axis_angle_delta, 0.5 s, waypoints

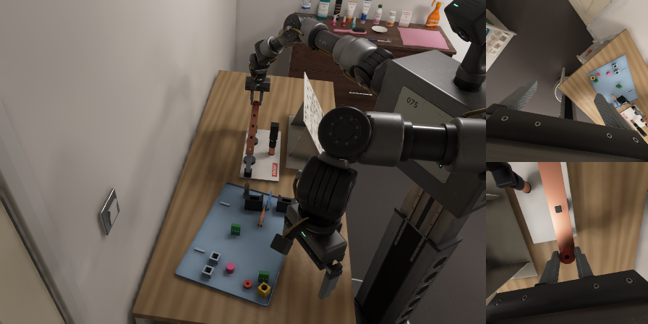R 117 -853 962, 0 0 -100, 86 -51 0, 28. L 608 177 1339, 0 0 -100, 0 -100 0, 110. Base. Camera 929 482 1952, -37 -65 -66, -89 46 5

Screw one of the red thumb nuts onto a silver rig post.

right position: 0.0 0.0 -0.7; gripper: 1.6
left position: 0.0 0.0 0.0
base: 0.0 0.0 0.0
